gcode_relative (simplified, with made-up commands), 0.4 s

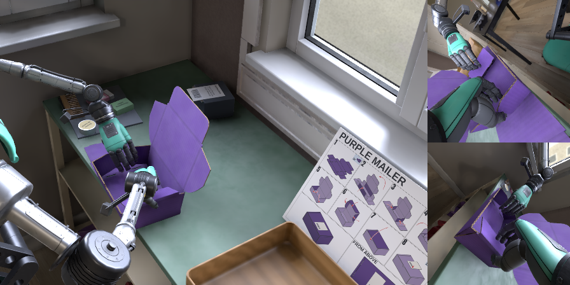R 463 -86 77, 42 2 -91, 7 100 5, 33, tips 12 24 124, 20 72 125, 4 72 125, -12 68 121, -27 69 109. L 476 120 46, 27 -5 -96, 17 99 0, 26, tips 14 -26 125, 21 -67 125, 4 -67 126, -13 -68 122, -27 -70 110. Base. Camera -32 -1057 1141, 45 64 -62, 83 -55 5

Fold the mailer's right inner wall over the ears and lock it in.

T1 G91 G1 X0.0 Y0.0 Z0.0 A0.0 B0.0 C0.0 S18.4
T2 G91 G1 X4.1 Y0.0 Z51.8 A-0.3 B0.7 C2.9 S59.3
T2 M100 (thumb) 1.6 21.2 -0.5
T2 M100 (index) 0.0 -18.1 0.1
T2 M100 (middle) 0.0 -17.9 0.0
T2 M100 (ring) 0.9 -15.3 0.2
T2 M100 (little) -0.1 -16.8 0.1
